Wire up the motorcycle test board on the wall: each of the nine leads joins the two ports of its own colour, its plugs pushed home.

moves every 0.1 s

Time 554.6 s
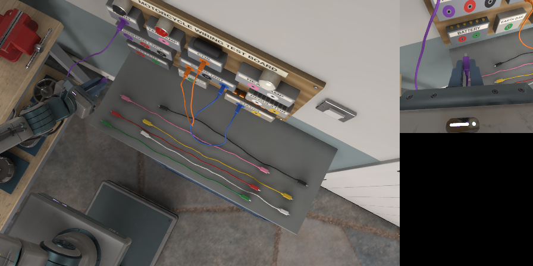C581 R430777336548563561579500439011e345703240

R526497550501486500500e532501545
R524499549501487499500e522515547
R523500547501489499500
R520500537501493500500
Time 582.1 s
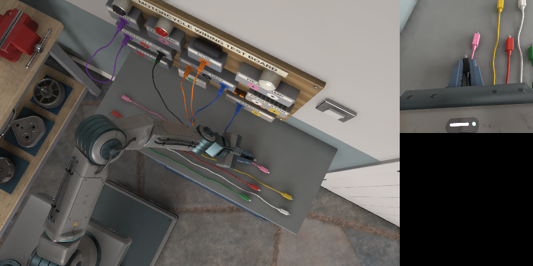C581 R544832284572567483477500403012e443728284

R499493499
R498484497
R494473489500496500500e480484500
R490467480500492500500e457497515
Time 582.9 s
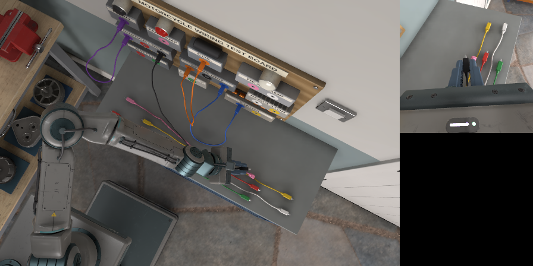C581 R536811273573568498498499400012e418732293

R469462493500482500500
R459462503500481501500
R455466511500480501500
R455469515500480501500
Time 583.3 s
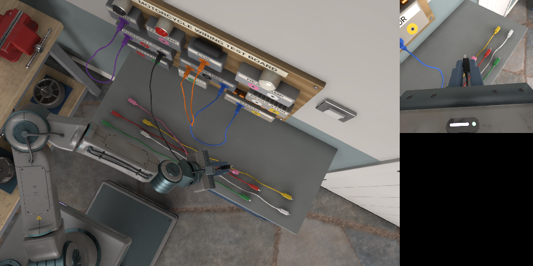C581 R521797274571568516523500403012e401726291

R455470517500480501500
R454470518499480501500
R455470520499480501500
R461472529499480502500
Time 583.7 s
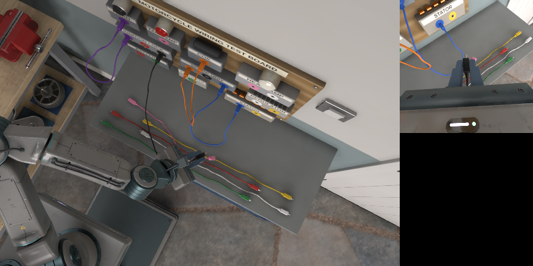C581 R502784281563569536550499413012e385713281

R470476539499480502500
R486483549500480501500
R499490555500480501500
R510496558499480501500
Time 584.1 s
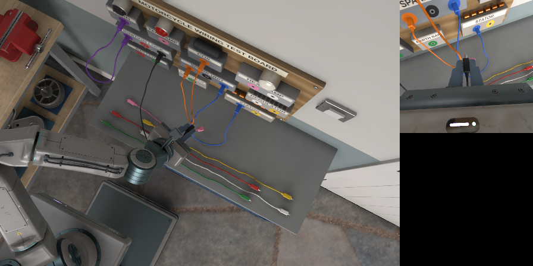C581 R495776303547570553575500434012e382707275

R514499558499480500500
R515500555500483500500e532509515
R514500552500486500500e529513516
R512500541500492500500e521512512
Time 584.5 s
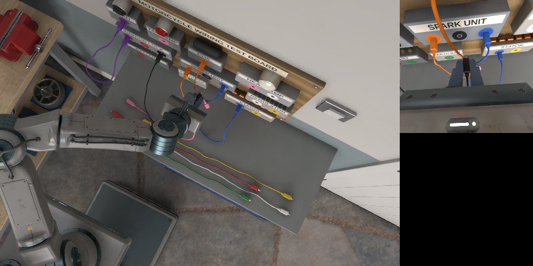C581 R500776325533571562588500453012e394710280

R508500528e512509507
R504500514501499500500e505505504
R501500505
hold
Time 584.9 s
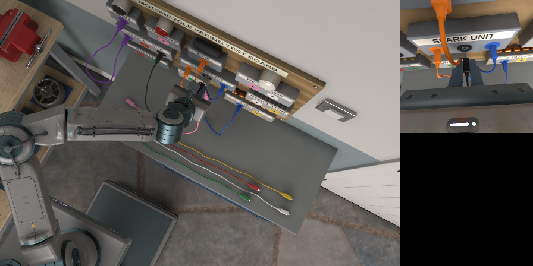C581 R502776330532571563589500454012e398712282

hold
hold
hold
hold
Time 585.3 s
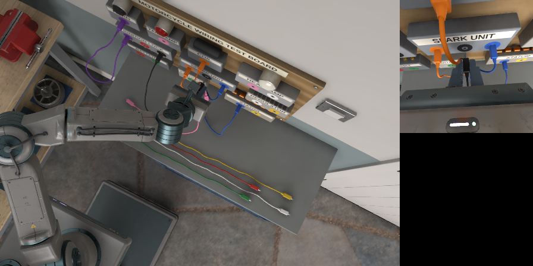C581 R501776330532571563589500454012e398712282

hold
hold
hold
hold
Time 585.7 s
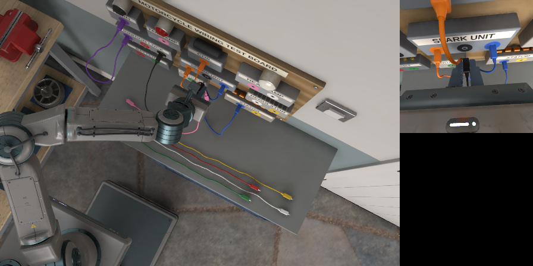C581 R501776330532571563589500454012e398712282

hold
hold
hold
hold
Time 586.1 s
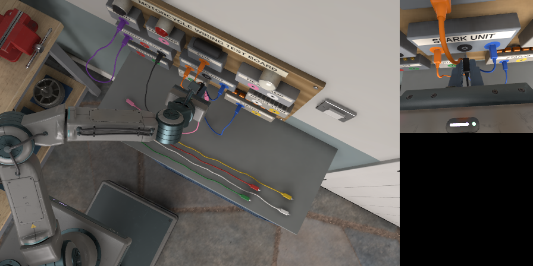C581 R501776330532571563589500454012e398712282

hold
hold
hold
hold
hold
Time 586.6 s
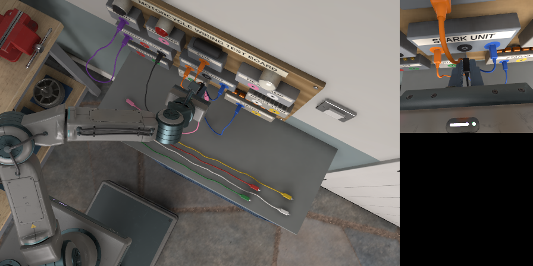C581 R501776330532571563589500454012e398712282

hold
hold
hold
hold
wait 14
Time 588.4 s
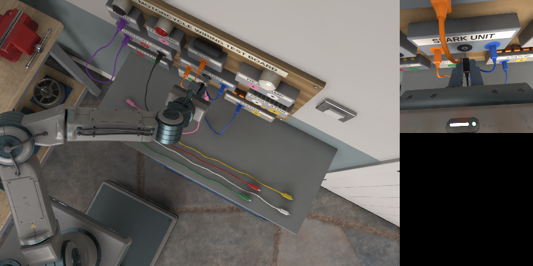C581 R501776330532571563589500454012e398712282

hold
hold
hold
hold
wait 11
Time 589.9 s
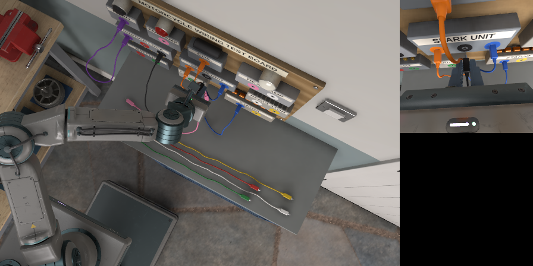C581 R501776330532571563589500454012e398712282

hold
hold
hold
hold
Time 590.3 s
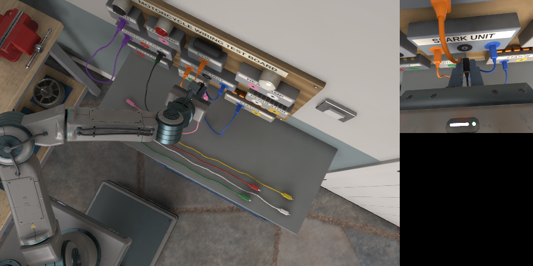C581 R501776330532571563589500454012e398712282

hold
hold
hold
hold
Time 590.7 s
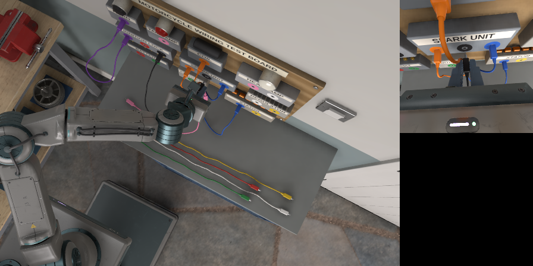C581 R501776330532571563589500454012e398712282

hold
hold
hold
hold
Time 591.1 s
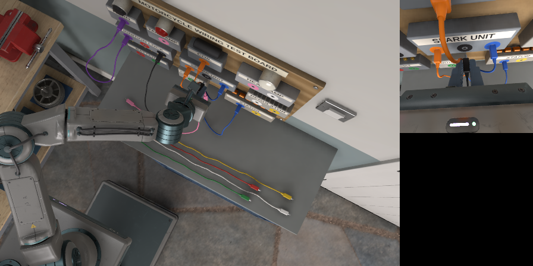C581 R501776330532571563589500454012e398712282

hold
hold
hold
hold
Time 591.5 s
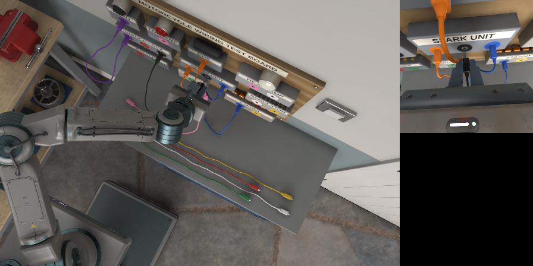C581 R501776330532571563589500454012e398712282

hold
hold
hold
hold
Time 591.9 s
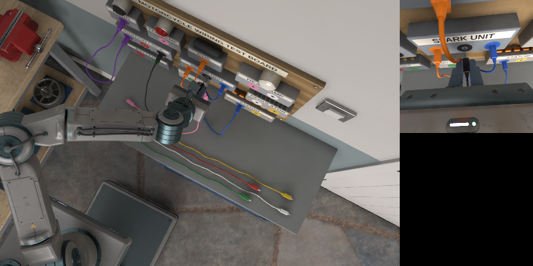C581 R501776330532571563589500454012e398712282

hold
hold
hold
hold
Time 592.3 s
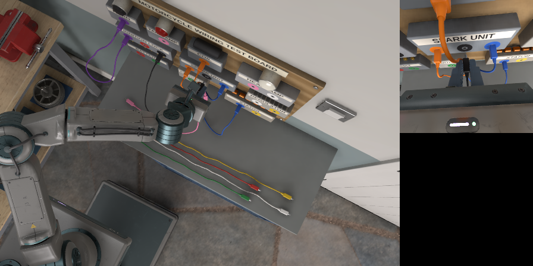C581 R501776330532571563589500454012e398712282

hold
hold
hold
hold
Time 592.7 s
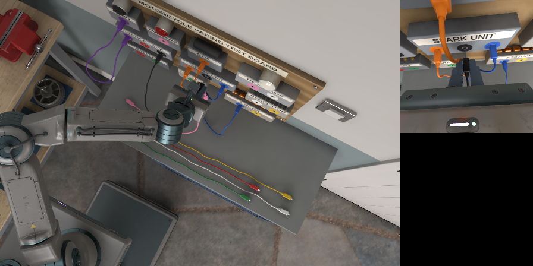C581 R501776330532571563589500454012e398712282

hold
hold
hold
hold
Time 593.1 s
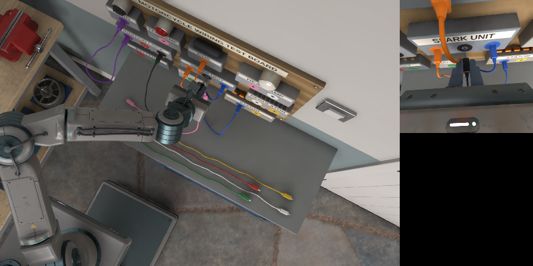C581 R501776330532571563589500454012e398712282

hold
hold
hold
hold
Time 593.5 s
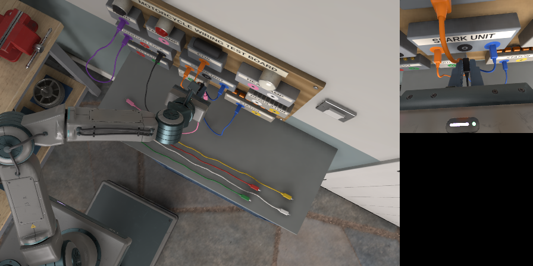C581 R501776330532571563589500454012e398712282

hold
hold
hold
hold
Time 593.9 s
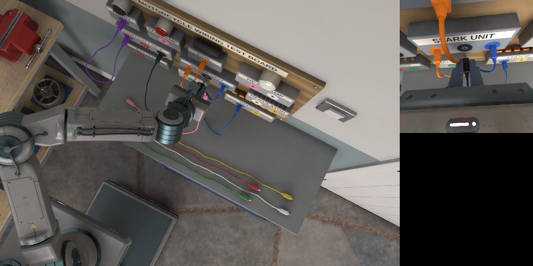C581 R501776330532571563589500454012e398712282

hold
hold
hold
hold
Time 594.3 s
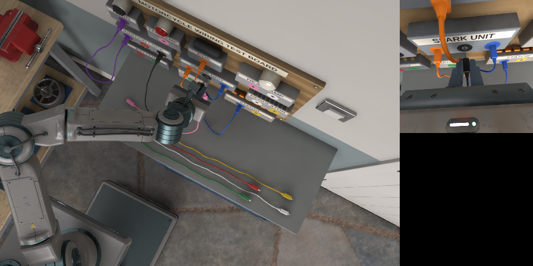C581 R501776330532571563589500454012e398712282

hold
hold
hold
hold
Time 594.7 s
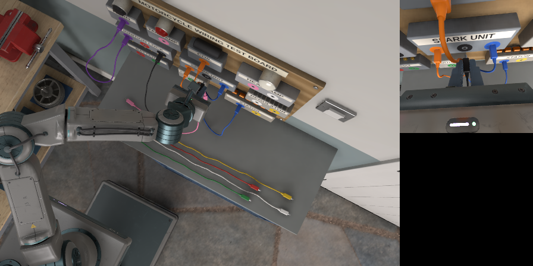C581 R501776330532571563589500454012e398712282

hold
hold
hold
hold
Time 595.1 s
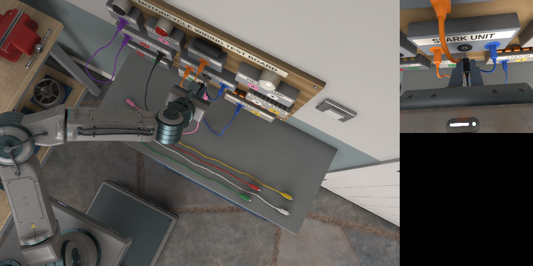C581 R501776330532571563589500454012e398712282

hold
hold
hold
hold
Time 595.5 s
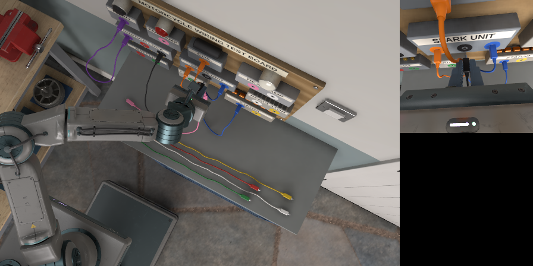C581 R501776330532571563589500454012e398712282

hold
hold
R500500499
R499500493
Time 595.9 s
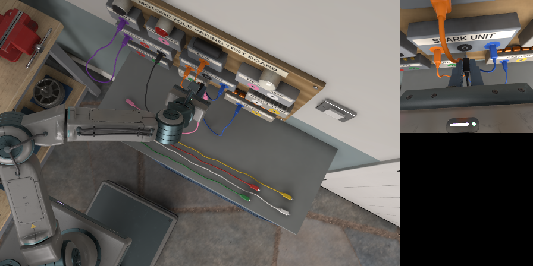C581 R501776330532571563589500454012e398712282

R496501484
R492502469500501500500
R488503457500503500500e488488489
R487503448500508500500e481489488
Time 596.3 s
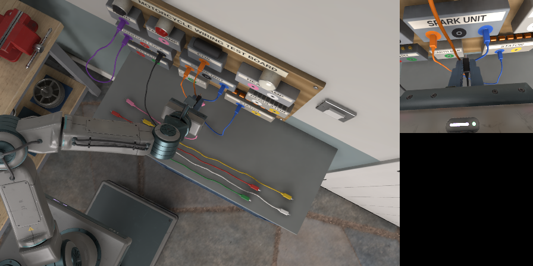C581 R499776321533571563588500453012e395708279

R487505445500513500500e476491488
R492508444501517500500e480495492
R501512444501519500500e489501499
R517519450500519499500
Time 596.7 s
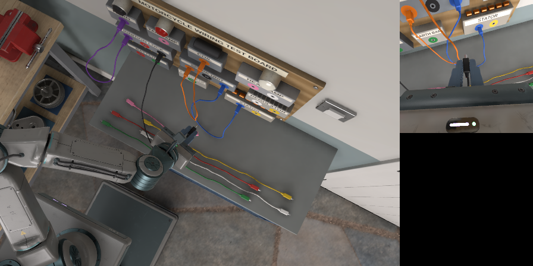C581 R495779299545570556578501437012e387706276

R531525459500519499500
R542528469500520499500
R546529475500520499500
R547528480500519499500
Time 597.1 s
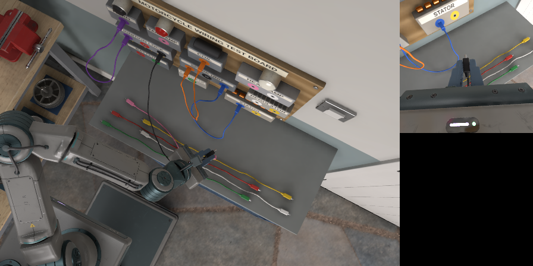C581 R509789283559569542558500418012e399715284

R547528482500519499500
R549526486501519499500
R551525491501519498500
R553522498500519498500
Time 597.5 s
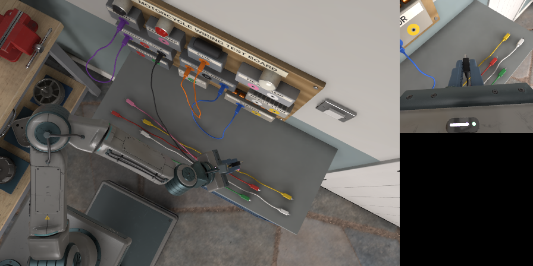C581 R530801276569568524533500406012e415727291

R552520503500518499500
R548521508500516499500
R539526511500513499500
R516535517500507499500
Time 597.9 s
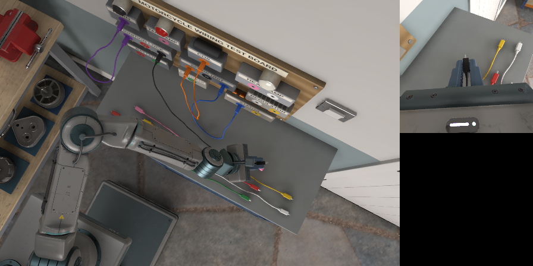C581 R550811278574567506509500400012e431733290

R492540522
R481539522
R483531517
R490522510
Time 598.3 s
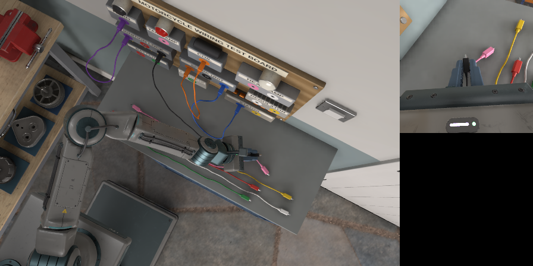C581 R548827286574567503505500400012e427747296

R494514507500500500511
R496506504
hold
hold
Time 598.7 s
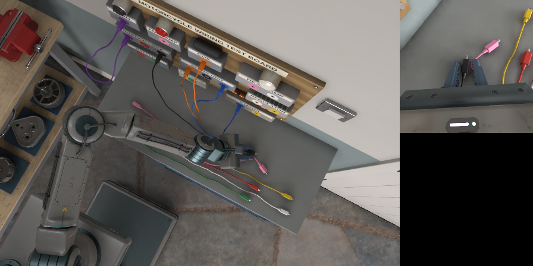C581 R545832288574567503504500400023e425750297

hold
hold
hold
R499502503
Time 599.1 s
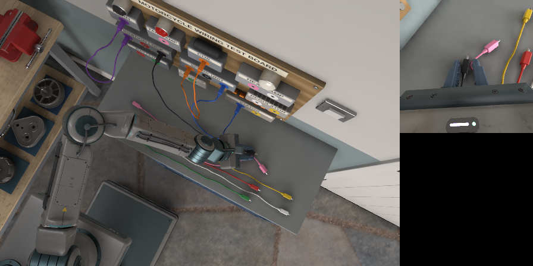C581 R545832288574567503505500400023e425750297

R498503506500500500477
R498502505
R499500502
hold
